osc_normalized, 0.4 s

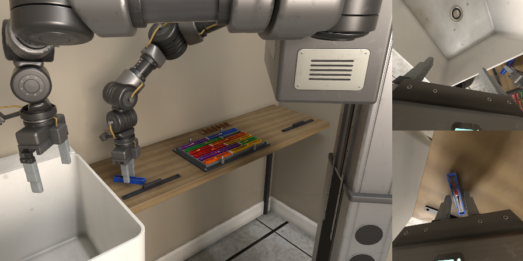R 560 -144 18, 0 0 -100, -8 -100 0, 31. L 608 177 225, 0 0 -100, 0 -100 0, 110. Base. Camera 200 752 597, 13 -91 -41, -99 -13 -2

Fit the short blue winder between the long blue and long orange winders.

[0.002, 0.004, -0.002, 0.000, 0.001, 0.015, 0.76, 0.000, 0.000, 0.000, 0.000, 0.000, 0.000, -1.00, 0.000, 0.000, 0.000]
